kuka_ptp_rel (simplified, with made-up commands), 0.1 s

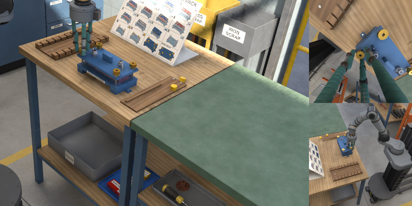R joints 47 -23 26 122 -10 37 59, 450 -245 965, 0 -1 -100, 100 -4 0, 35. Torso joints 818. Base. Camera -559 -1476 1812, 64 52 -57, 68 -73 10

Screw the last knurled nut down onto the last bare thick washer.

PTP_REL {A1 2.72, A2 -3.62, A3 0.27, A4 -0.55, A5 0.39, A6 0.09, A7 -11.74}
